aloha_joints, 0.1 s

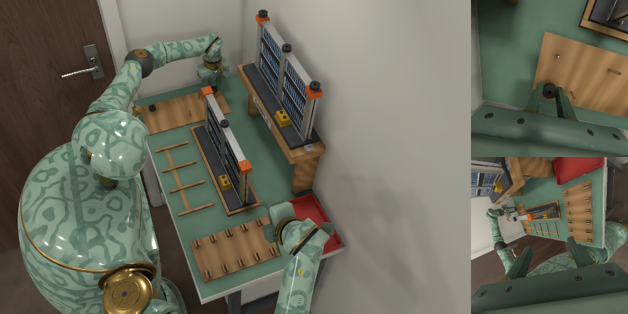R joints 108 59 -73 113 -76 86 -151, 434 -140 326, -3 70 -71, 4 -71 -70, 69. L joints 98 65 -104 52 -108 91 -126, 513 610 49, 0 1 -100, -100 -8 0, 26. Torso joints 264. Base. Camera 176 -625 1259, 20 58 -79, 95 -32 1
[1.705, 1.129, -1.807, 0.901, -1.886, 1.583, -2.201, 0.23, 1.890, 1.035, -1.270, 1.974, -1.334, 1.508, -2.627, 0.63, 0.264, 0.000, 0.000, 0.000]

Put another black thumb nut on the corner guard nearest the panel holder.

[1.890, 1.149, -1.904, 0.941, -1.930, 1.715, -2.241, 0.00, 1.890, 1.034, -1.271, 1.974, -1.335, 1.508, -2.627, 0.63, 0.264, 0.000, 0.000, 0.000]
